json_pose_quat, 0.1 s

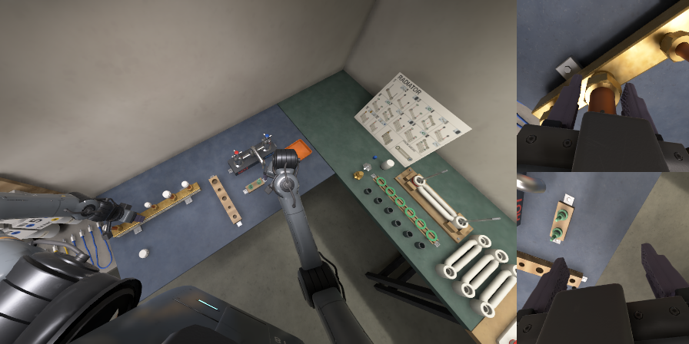R 462 33 231, 0 0 -100, 0 -100 0, 94. L 93 600 79, 0 0 -100, 14 -99 0, 52. Base. Head 22 69. Camera 212 21 945, 34 14 -93, 37 -93 0
{"right": {"position": [0.462, 0.033, 0.231], "rotation": [0.000, -1.000, 0.000, 0.000], "gripper": 0.094}, "left": {"position": [0.093, 0.600, 0.079], "rotation": [0.000, 0.998, 0.068, -0.002], "gripper": 0.052}, "base": [0.000, 0.000, 0.000], "head": [0.382, 1.199]}

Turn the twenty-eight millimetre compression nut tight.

{"right": {"position": [0.462, 0.033, 0.232]}, "left": {"rotation": [0.001, 0.952, 0.307, -0.002]}, "head": [0.384, 1.199]}
